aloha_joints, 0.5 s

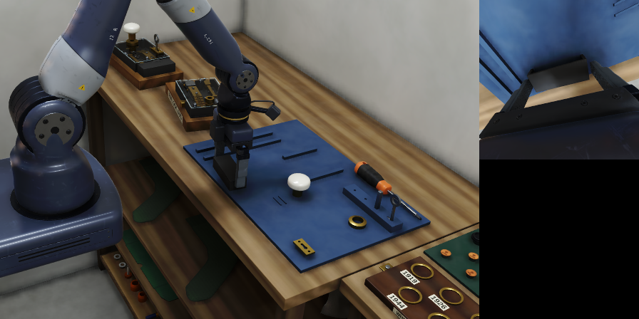R joints 3 36 106 0 38 4, 430 -18 36, -1 0 -100, -12 -99 0, 110. Torso joints 526. Base. Camera -147 -972 755, 45 72 -53, 87 -50 7
[0.049, 0.628, 1.856, 0.002, 0.665, 0.071, 1.00, 0.526, 0.000, 0.000, 0.000]

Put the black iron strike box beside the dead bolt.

[0.048, 0.641, 1.864, -0.002, 0.635, 0.075, 0.64, 0.526, 0.000, 0.000, 0.000]
